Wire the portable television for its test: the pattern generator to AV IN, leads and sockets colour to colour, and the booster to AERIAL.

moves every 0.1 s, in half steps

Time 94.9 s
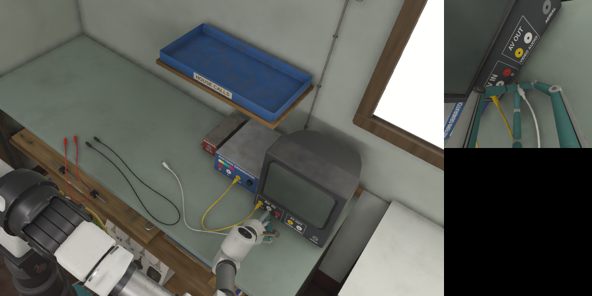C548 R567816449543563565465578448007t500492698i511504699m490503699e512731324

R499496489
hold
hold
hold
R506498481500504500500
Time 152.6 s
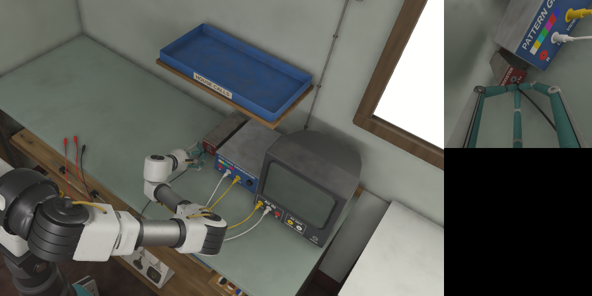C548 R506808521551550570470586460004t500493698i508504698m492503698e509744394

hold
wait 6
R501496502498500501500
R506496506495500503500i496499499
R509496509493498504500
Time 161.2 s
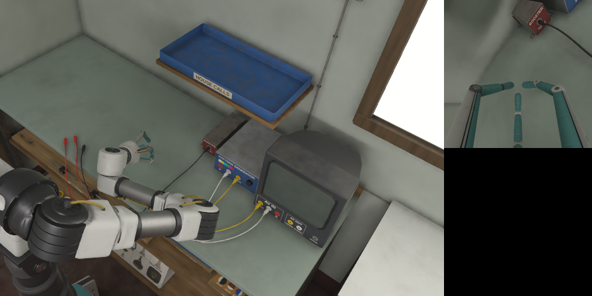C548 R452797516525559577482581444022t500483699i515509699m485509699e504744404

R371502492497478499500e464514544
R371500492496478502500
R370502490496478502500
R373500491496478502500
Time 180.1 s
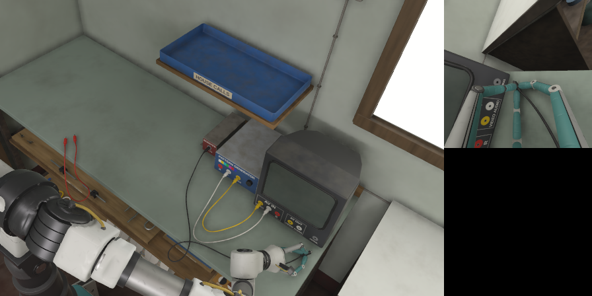C548 R596817420577551539455586477006t500490698i510502698m491502698e519718330

R497496499t500501500
R496490500i496502500
R496482500
R496470500
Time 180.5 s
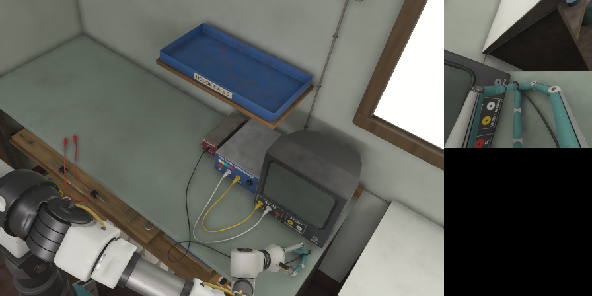C548 R596816420577551539455586477006t500491698i509504698m492503698e519718330

R497462499i497499499m503500499
R497460499
R497460499
hold
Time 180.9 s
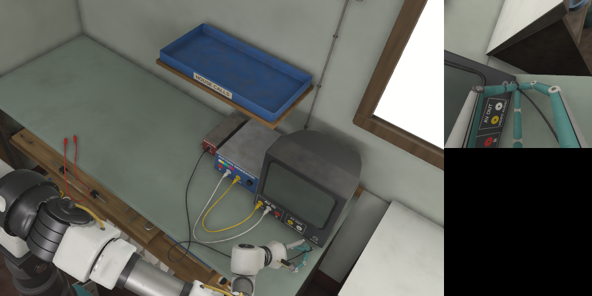C548 R596810420577551539454586477006t500491698i509504698m492503698e518714327

R496484502
hold
hold
hold
R497496499
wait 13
R499496498499498498500
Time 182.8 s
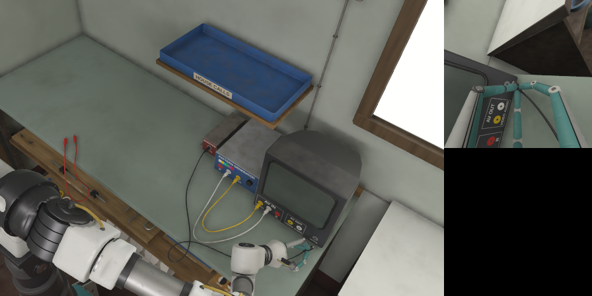C548 R596809420577551539455586477006t500491698i509504698m492503698e518714326

R499494498501494497500
R503494496501488497500
R503496496503484496500
R503496494503480496500
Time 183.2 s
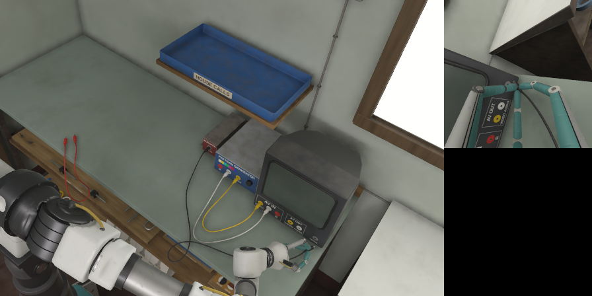C548 R597809420575549543457587475006t500491698i509504698m492503698e518713325

R502498495503478496500
R503496494503476496500
R504496495501474497500
R505496497502474499500
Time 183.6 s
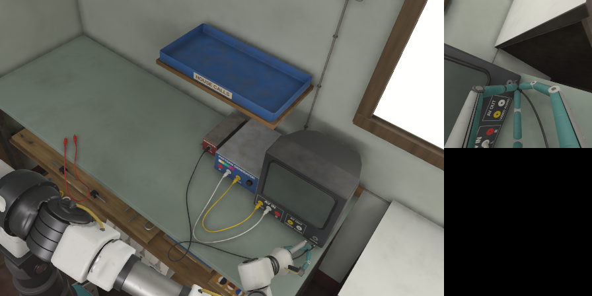C548 R597808420570547554463588471006t500491698i509504698m492503698e517712323

R504498498500476500500
R503498501499476503500
R502496504497476504500
R502496504496478502500
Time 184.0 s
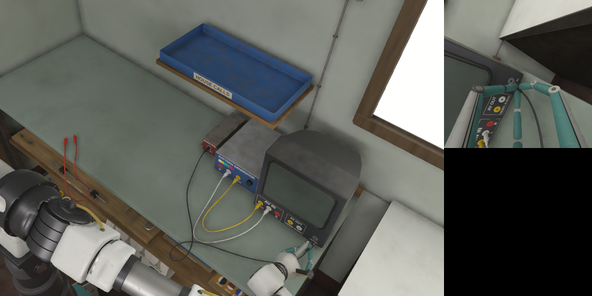C548 R598809421560547564467588466006t500491698i509504698m492503698e517710323

R501498502496480502500
R500498500496484502500
R498496501498488501500
hold
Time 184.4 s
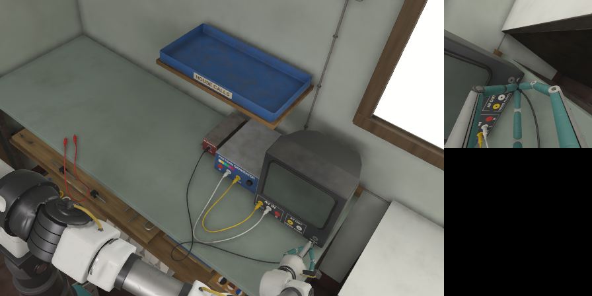C548 R599809421553549569471587461006t500491698i509504698m492503698e518708324

hold
hold
hold
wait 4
R493498499
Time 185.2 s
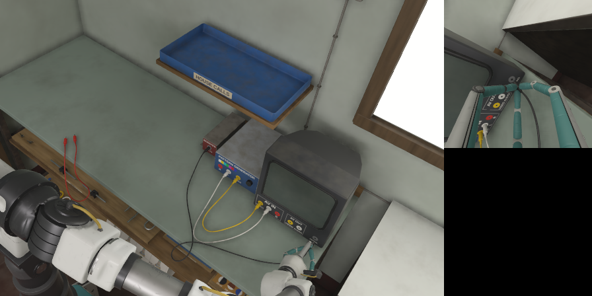C548 R599809421552549570471587461006t500491698i509504698m492503698e518708324

hold
hold
hold
R494496501
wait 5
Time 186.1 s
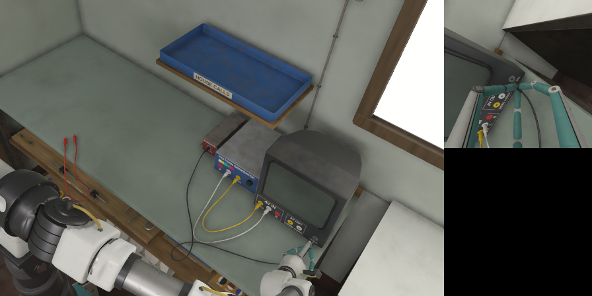C548 R599809421552549570471587461006t500491698i509504698m492503698e518708324

hold
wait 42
R498498505496498502500t500501500i496499499m504499499
R503496510495496503500
R507494517494496506500
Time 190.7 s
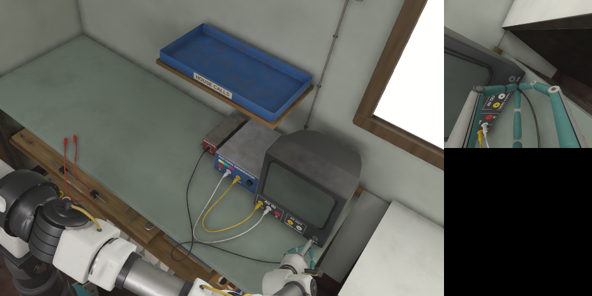C548 R599809422550551570470586459005t500491698i509504698m492503698e519708325

R508494516
R505494513496498502500
R501498506
R498500505
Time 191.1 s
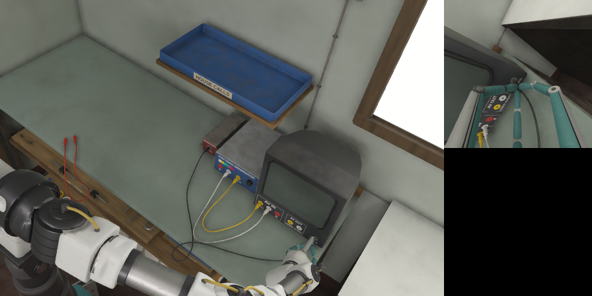C548 R600809425549553570470585457005t500491698i509504698m492503698e520706328

R498500505
R498500505
R499498507
R500496509
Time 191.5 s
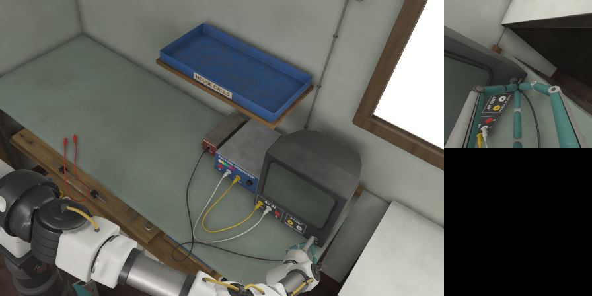C548 R601809425549553569470585457005t500491698i509504698m492503698e521706329

R504494512
hold
hold
hold
hold
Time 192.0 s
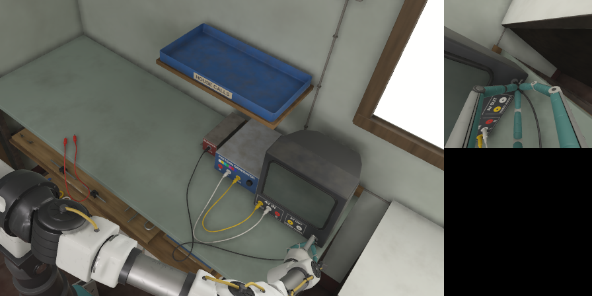C548 R602809426549553569470585456005t500491698i509506698m492504698e521706330

hold
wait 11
R501494511
R503492514t500502499i495496498m506497498
R505492518
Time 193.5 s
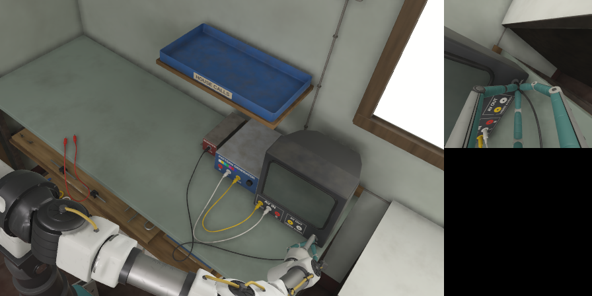C548 R602809427549553569469585456005t500493697i508506698m492505698e521706331

R505492518
R507490521
R508490523
R506492520
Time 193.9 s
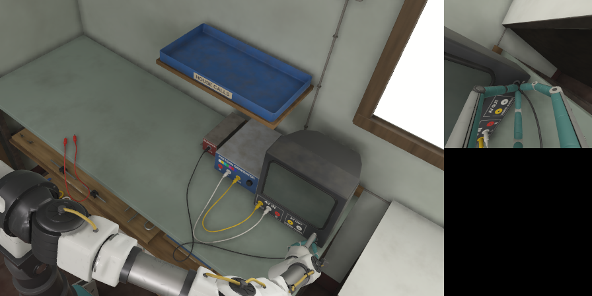C548 R603809428549554569469584456005t500493697i509507698m492505698e522706332

R505490518
R503488519502500499500
R502488517
hold
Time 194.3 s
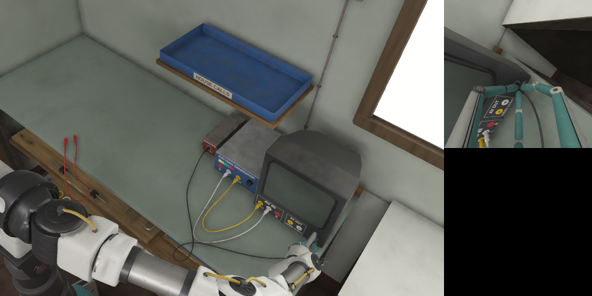C548 R603808428549554568469584456007t500493697i509509698m492507698e522705332

Ri494493498
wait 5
R500492509
R497494504
R495498498
